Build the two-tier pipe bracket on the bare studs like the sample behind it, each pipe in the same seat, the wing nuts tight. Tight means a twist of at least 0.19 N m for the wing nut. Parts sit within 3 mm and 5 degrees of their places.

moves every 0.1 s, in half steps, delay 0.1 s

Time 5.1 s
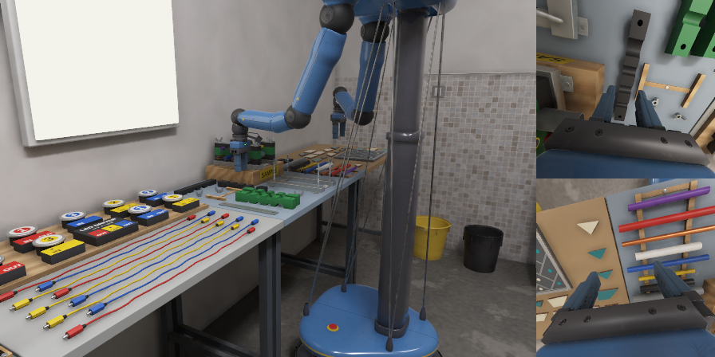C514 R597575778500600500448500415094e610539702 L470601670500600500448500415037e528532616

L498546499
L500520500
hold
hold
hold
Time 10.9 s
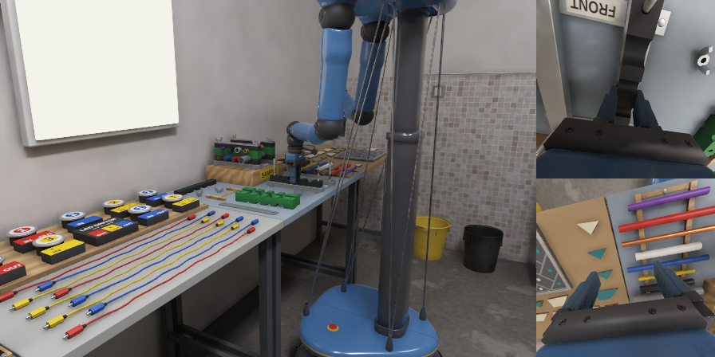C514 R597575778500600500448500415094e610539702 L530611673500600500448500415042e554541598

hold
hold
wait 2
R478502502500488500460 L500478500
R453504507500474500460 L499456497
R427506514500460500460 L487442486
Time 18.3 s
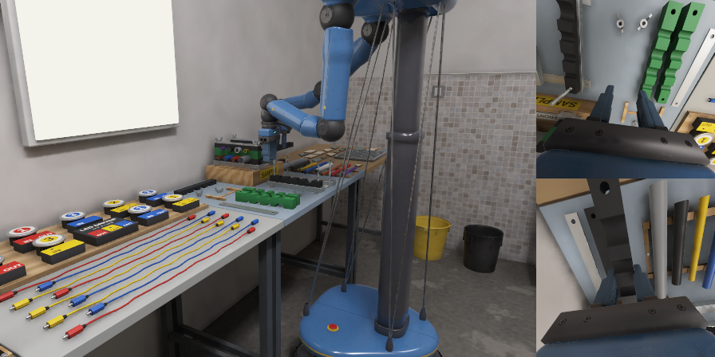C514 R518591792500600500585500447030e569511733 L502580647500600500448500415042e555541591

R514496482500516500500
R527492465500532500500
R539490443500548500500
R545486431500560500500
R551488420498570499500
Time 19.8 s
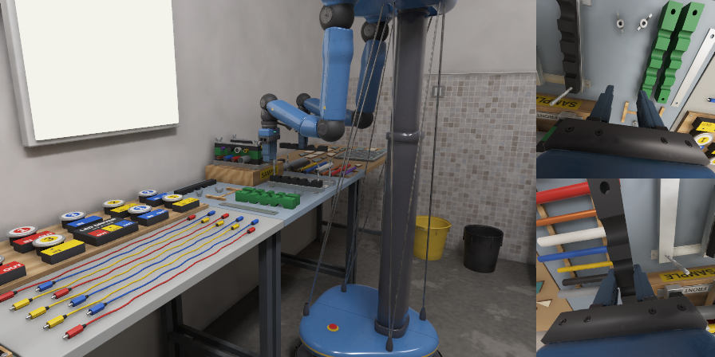C514 R546581731500600501448500414030e610541683 L501580647500600500448500415042e555541591

R510488395498500499500
R506494402
R503502409
R499512429
R497520458
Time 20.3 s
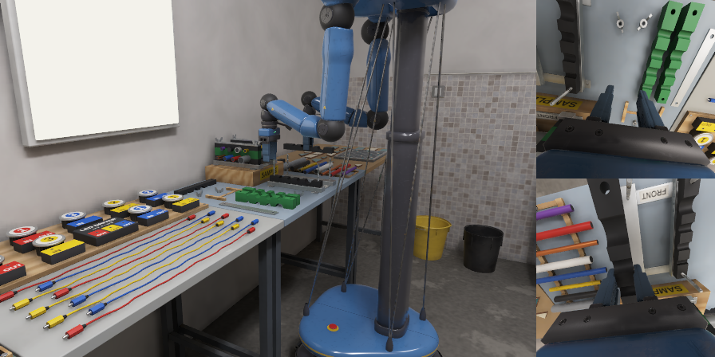C514 R548580705500600501448501415030e622541678 L502580647500600500448500415042e555541591

R497518480
hold
hold
R500498500
hold
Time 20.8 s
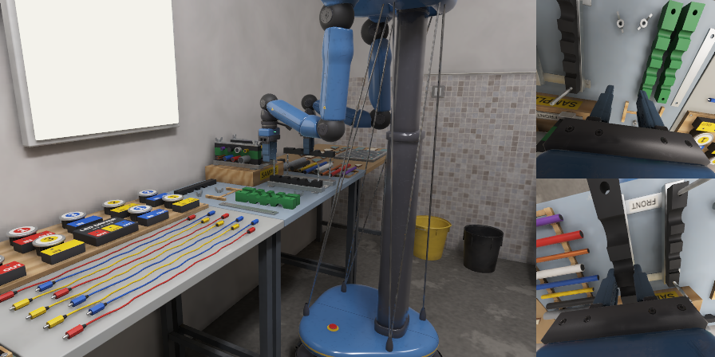C514 R548583701500600500448500415030e623540678 L501580647500600500448500415042e555541591

hold
R500504500
R500512500
R500518500
R500526500
R500542500
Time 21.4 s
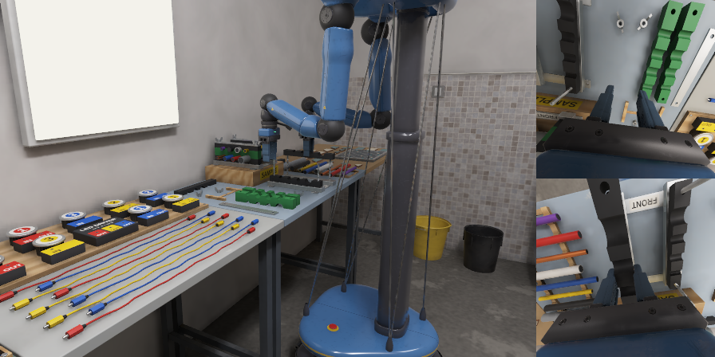C514 R548587701500600500448500415030e623540678 L501580647500600500448500415042e555541591

R500556500
R500564500
R500566500
R500562500
R500552500
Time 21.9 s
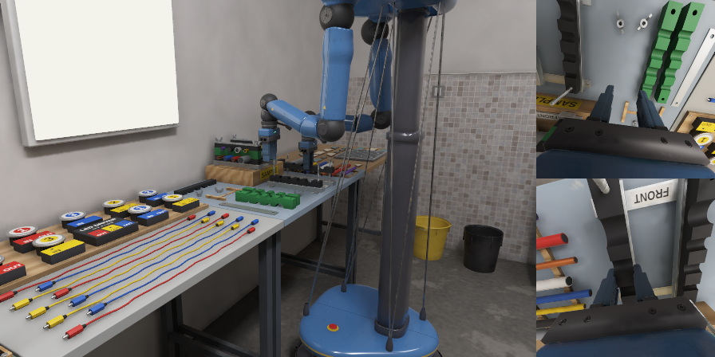C514 R548604701500600500448500415030e624540678 L502580647500600500448500415042e555541591

R500536500
R501522498500500500512
R501510498
R500502500
hold
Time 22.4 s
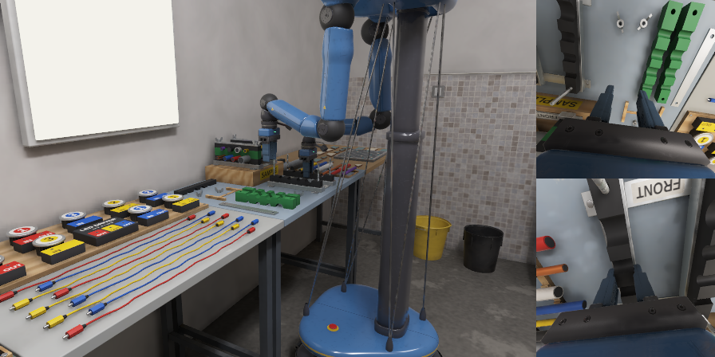C514 R548610701500600500448500415038e623540678 L502580647500600500448500415042e555541591

hold
hold
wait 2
R500478500
R500456504
R496448529500502500500
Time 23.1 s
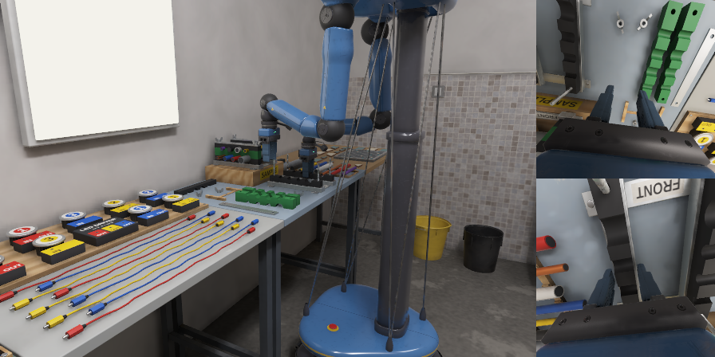C514 R547607701500600500448500415042e624540678 L502580647500600500448500415042e555541591

R492452559500506500500
R488470584500512500500
R484490600500520500500
R483500606501530498500
R482502608501538498500
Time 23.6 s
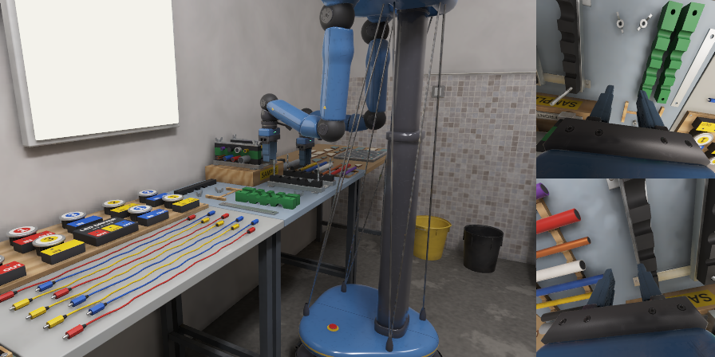C514 R544599721500600499438499422042e612541682 L502580647500600500448500415042e555541591

R482502608500548500500
R485502607502556501500
R485502607503566499500
R483502606501576498500
R482502603500584500500
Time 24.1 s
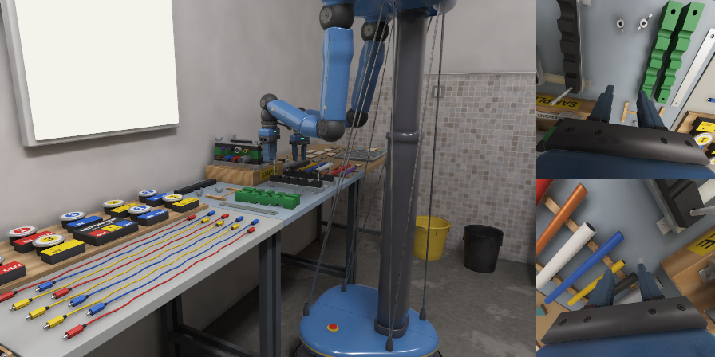C514 R540600751500600500407500464042e596538698 L502580647500600500448500415042e555541591

R485502598502586501500
R487502590503586499500
R488502579503580499500
R491510556502562501500
R494518533502540501500
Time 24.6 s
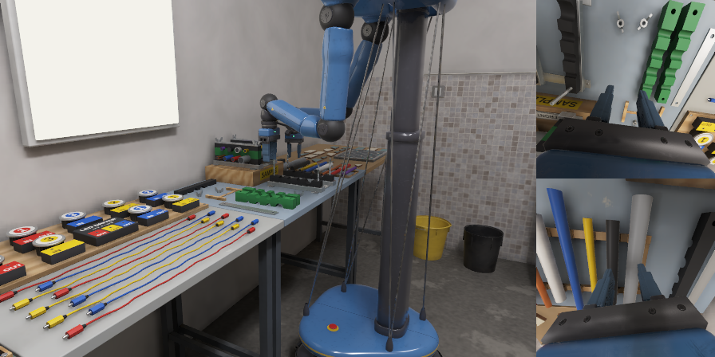C514 R536601776500600500409500540042e585530715 L501580647500600500448500415042e555541591

R499512515500518500500
R500502504500504500500
hold
hold
hold
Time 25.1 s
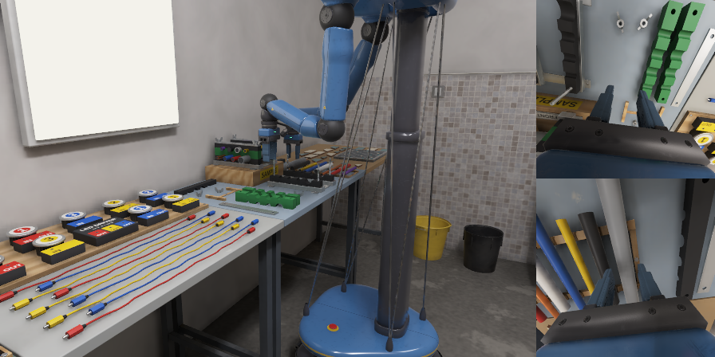C514 R535603779500600500415500552042e584528717 L502580647500600500448500415042e555541591

hold
R500520500
R501538498
R501542498
R500538500
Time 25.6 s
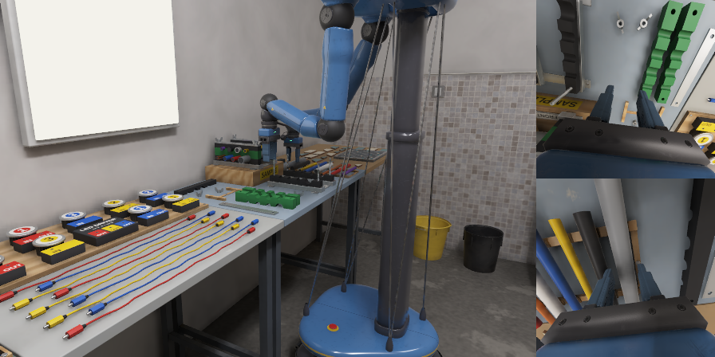C514 R535610778501600500414500552042e583527719 L502580647500600500448500415042e555541591

R500522500
hold
R501500498
R501500498500502500460
R500500500500502500460
R500500500500500500460
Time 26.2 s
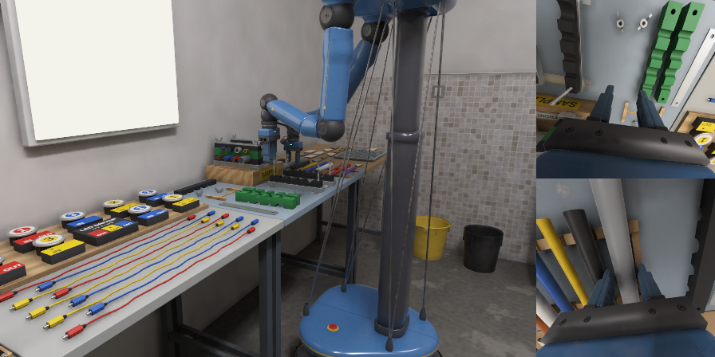C514 R535613778500600500415500552042e582527720 L502580647500600500448500415042e555541591

R500498500500500500464
hold
hold
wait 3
R501480498
R500456496
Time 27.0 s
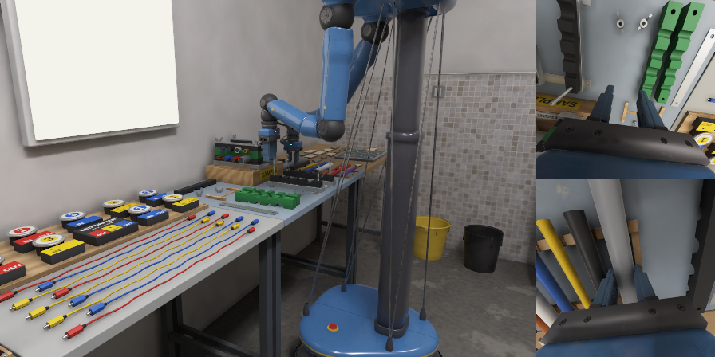C514 R535612778500600500415500552031e583527719 L501580647500600500448500415042e555541591

R502430483
R505412469
R511412449
R514422430
R516432418
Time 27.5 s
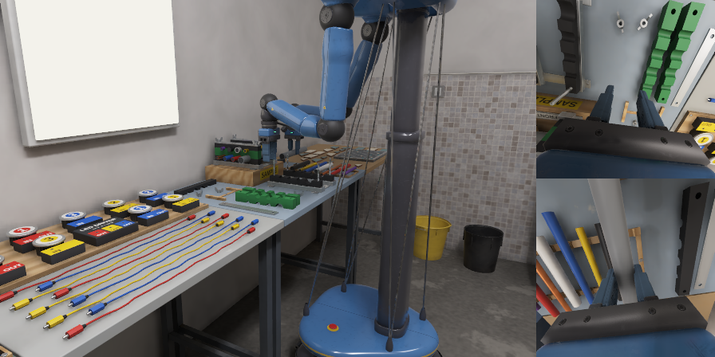C514 R537592770500600501415500553031e590534707 L501580647500600500448500415042e555541591

R516438414
R516454405
R517470398
R519484395
R520498393
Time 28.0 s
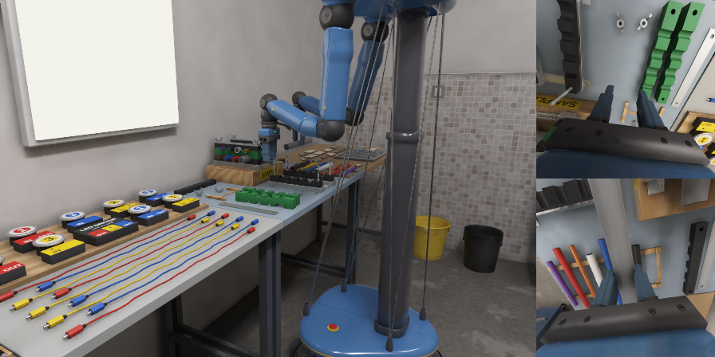C514 R541579744500600501415500552031e601540691 L501580647500600500448500415042e555541591

R520512393
R519522395
R517530398
R517536398499500502500
R519540399
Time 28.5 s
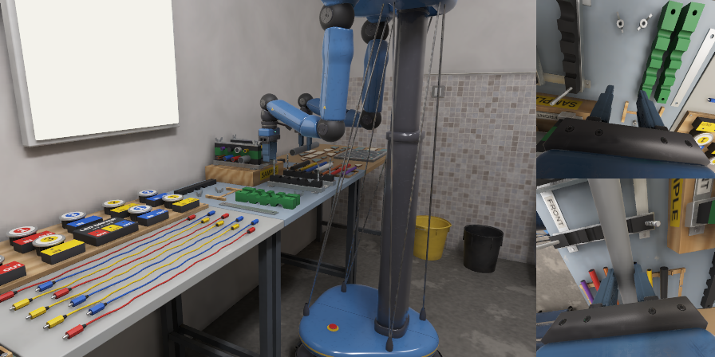C514 R547584716500600501415500552031e618541679 L502580647500600500448500415042e555541591

R519540399
R519540399
R518540401
R516538409
R513538419
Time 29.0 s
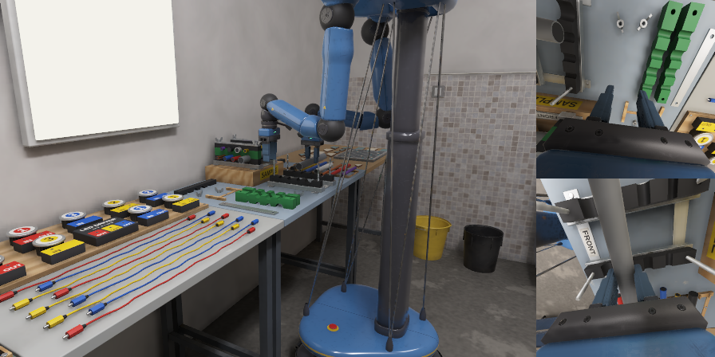C514 R552594688500600501415499552031e632539680 L502580647500600500448500415042e555541591

R510536442
R505530469
R502518488
R500506496
hold
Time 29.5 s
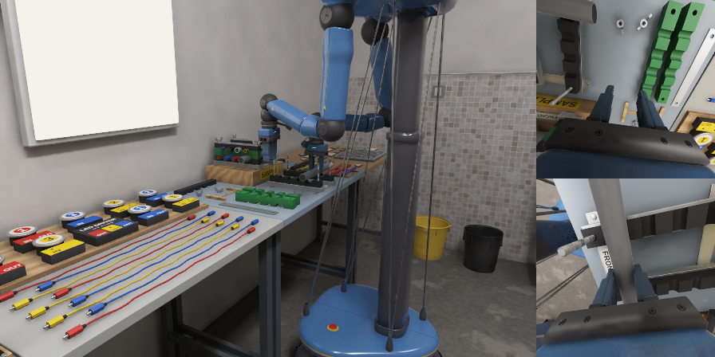C514 R554602678500600501415500552031e634539683 L501580647500600500448500415042e555541591

hold
R500506500
R497514501
R497518501
R500518500
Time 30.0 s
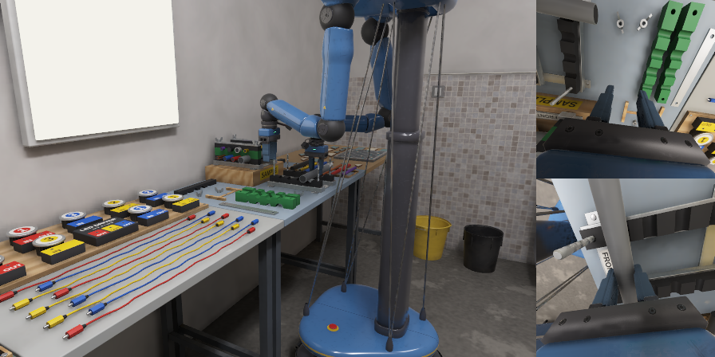C514 R554604678500600500415500552031e633539683 L502580647500600500448500415042e555541591

R500516500
R500514500500500500513
R500508500
hold
hold
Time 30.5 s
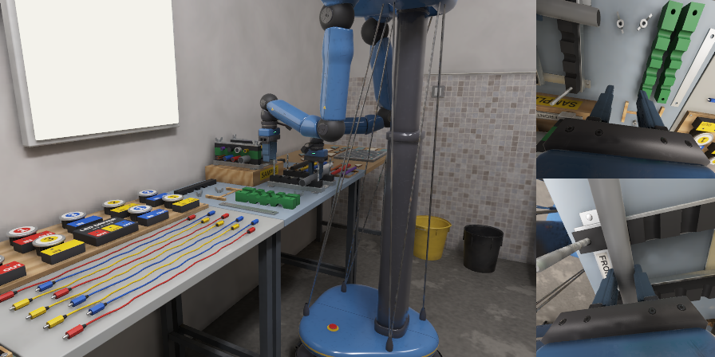C514 R553608678500600500415500552031e633539683 L502580647500600500448500415042e555541591

hold
hold
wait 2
R500480500
R502456501
R505432507
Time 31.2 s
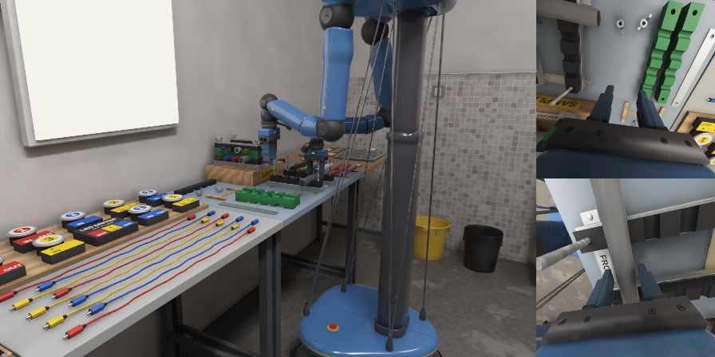C514 R553604678500600500415500552044e633539683 L501580647500600500448500415042e555541591

R509414514
R516408526
R523414542
R536438561
R543466577
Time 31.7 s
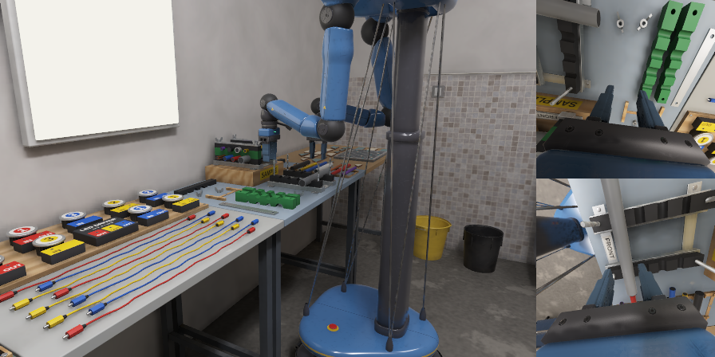C514 R558582685499600500415499552044e637538678 L501580647500600500448500415042e555541591

R549488584
R547500583
R537504567
R524506544
R513504523
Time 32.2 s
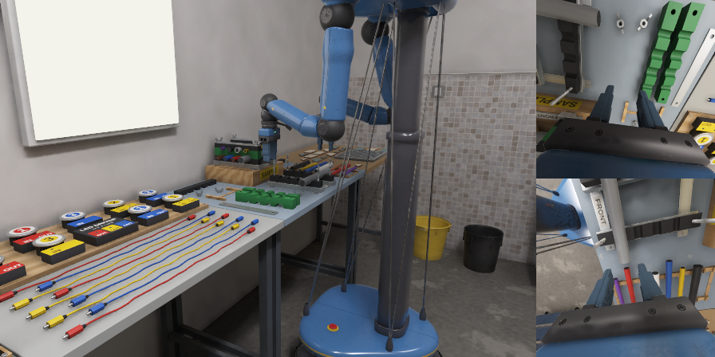C514 R569580705499600500415500553044e638536667 L502580647500600500448500415042e555541591

hold
hold
hold
B496502500
B488507500
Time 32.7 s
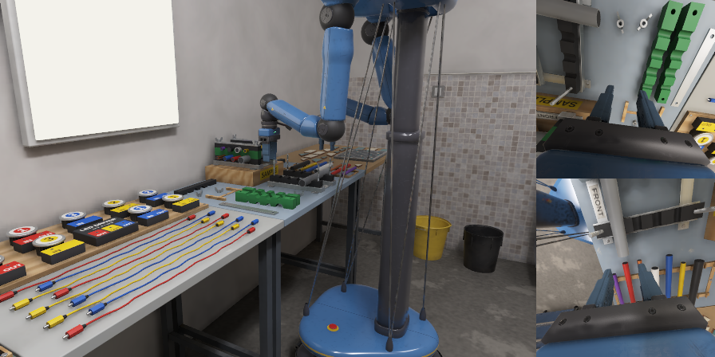C514 R570580707500600500415500552044e638536666 L502580647500600500448500415042e555541591

B477514500
R504496493500500500500 B469519500
B467520500
B472516500
B482510500
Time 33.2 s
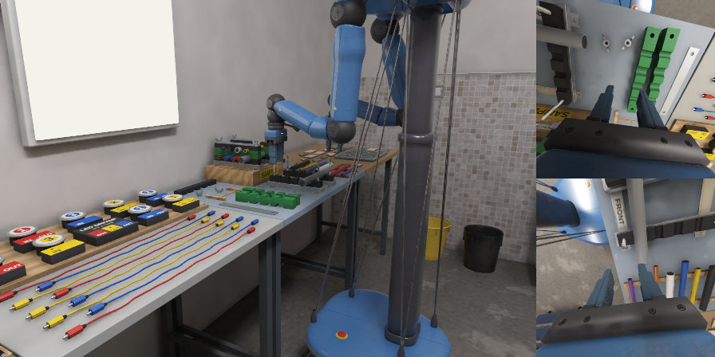C514 R579579690500600500415500552044e646536651 L511580630500600500448500415042e563541575

B494505500
B500509499
B499518499
B496525499
B495522500
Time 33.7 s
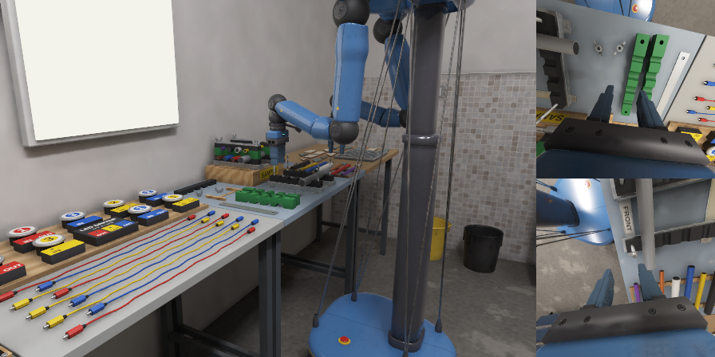C514 R576581686500600499415501553044e644537643 L508581626500600499447499415042e561541568

B496512500
hold
hold
hold
hold
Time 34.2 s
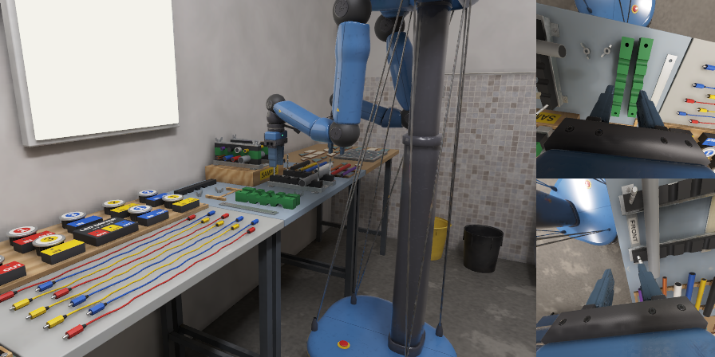C514 R577580681500600500415500553044e643536640 L508580621500600500447500415042e561541564

hold
hold
hold
hold
hold
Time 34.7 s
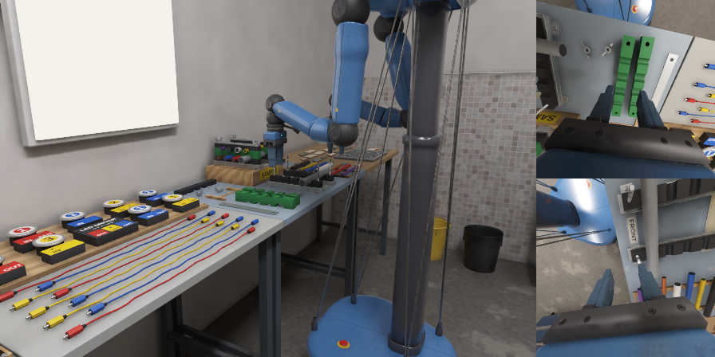C514 R576580679500600500415500553044e643537640 L507580619500600500447500415042e561541564

R508504529500500500491
R514506550500500500500
R519510571
R524516587
R529530596
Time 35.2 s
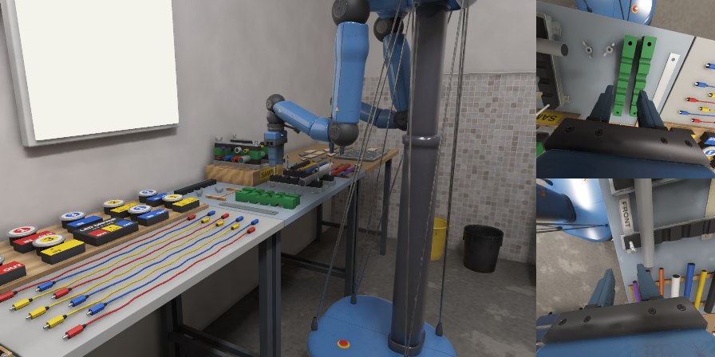C514 R580582695500600499415500553035e634538638 L507580620500600500447500415042e561541565

R529544599
R529548601
R529550601
R529550596
R528548594
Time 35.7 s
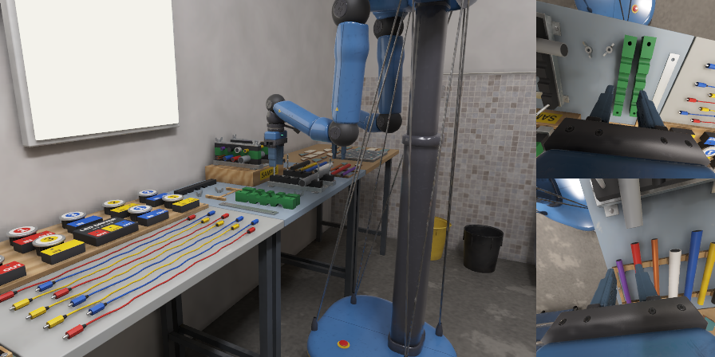C514 R588596722500600499415500553035e621541650 L507580621500600500447500415042e561541564

R528546594
R527544591
R521536572
R513524549500498500500
R505512525
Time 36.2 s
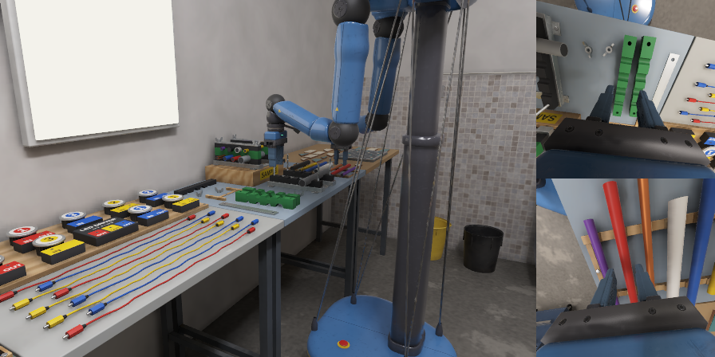C514 R594606743500600499415500552035e616540667 L507580621500600500447500415042e561541564

hold
hold
R501498498
R500502500
R500514496503502499500
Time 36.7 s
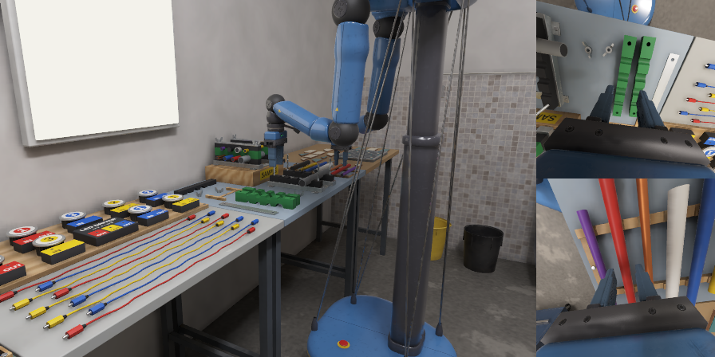C514 R594607744500600499415500552035e615540667 L507580620500600500447500415042e561541564

R499528493
R499534493
R500532496
R499518497
hold
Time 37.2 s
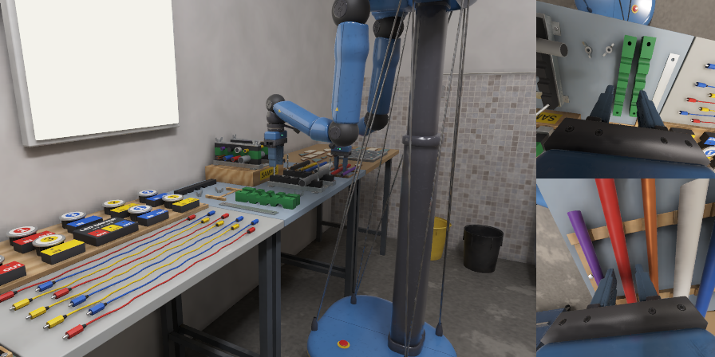C514 R594614742500600500415500553035e616540667 L507580621500600500447500415042e561541564

R500500500
R500500500500500500465
hold
hold
hold
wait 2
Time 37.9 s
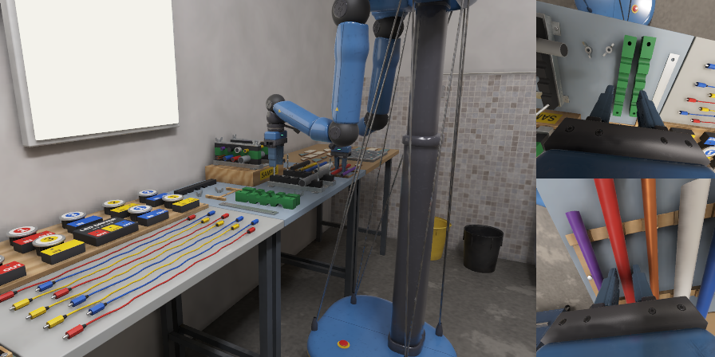C514 R594614742500600500415500553019e616540667 L507580621500600500447500415042e561541564

hold
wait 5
R500480500
R497458496
R490436485
R478422473
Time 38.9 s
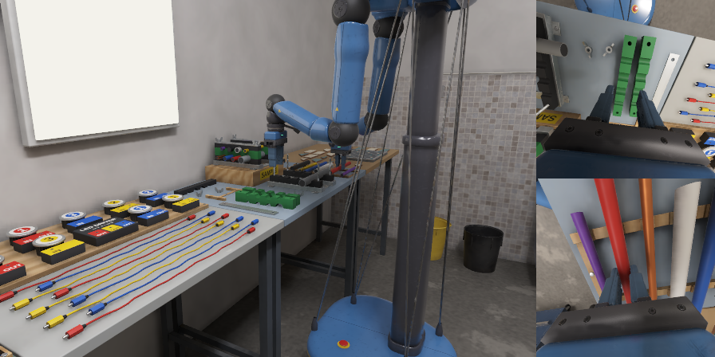C514 R594608742500600501415500553019e616540664 L507580621500600500447500415042e561541564

R463430458
R451450443
R440474430
R434492423
R433500422
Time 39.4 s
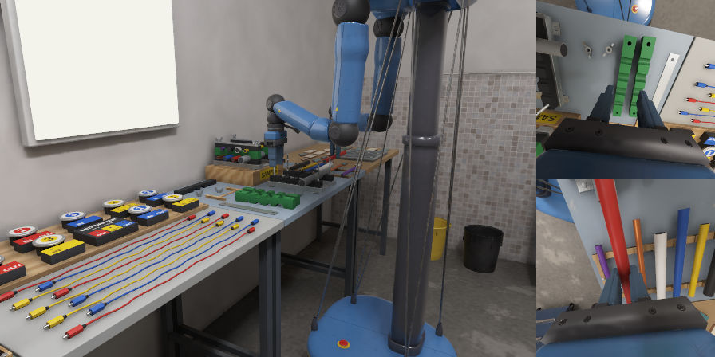C514 R581594727501600501415500553019e619541655 L507580620500600500447500415042e561541564

R433500422
R432500419
R432500419
R431500421
R431502421
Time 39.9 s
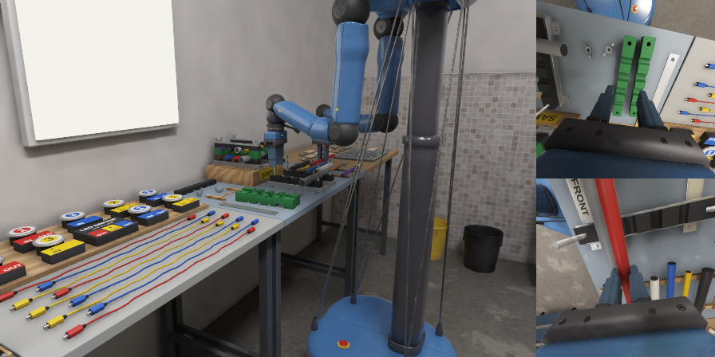C514 R562594705501600501415500553019e622541652 L507580621500600500447500415042e561541564

R433502422
R433506425
R442520434
R456534450
R475538474
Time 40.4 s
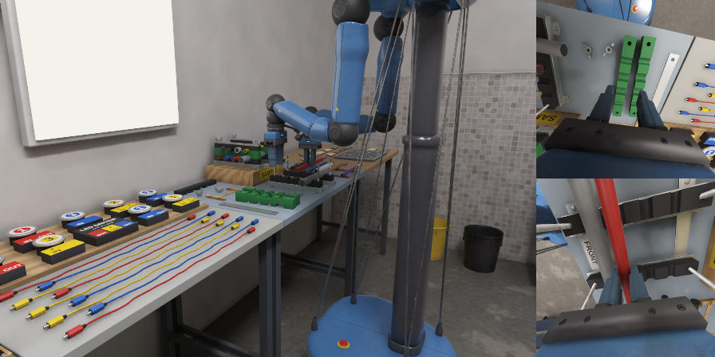C514 R546597686501600501415500553019e619541654 L507580621500600500447500415042e561541564

R493534492
R498520499
R500506500
hold
hold
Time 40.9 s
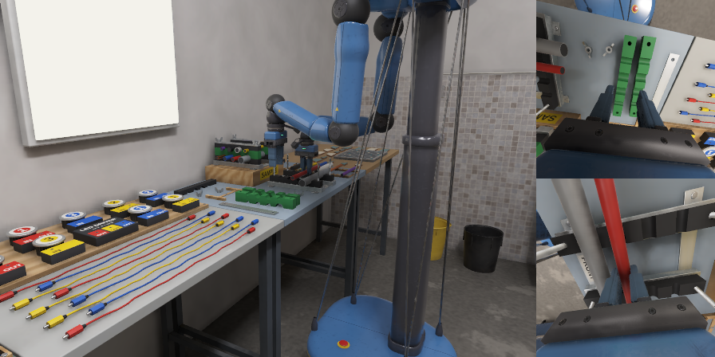C514 R544603684500600501415500553019e618541655 L507580621500600500447500415042e561541564

R500508500
R502516501
R502518501
R502518501500500500510
R500510500500500500505
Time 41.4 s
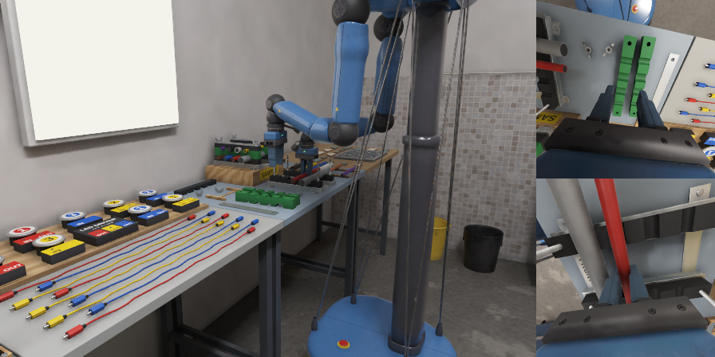C514 R544607684500600501415500553019e618541655 L507580621500600500447500415042e561541564

hold
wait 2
R500500500
hold
hold
R500480500
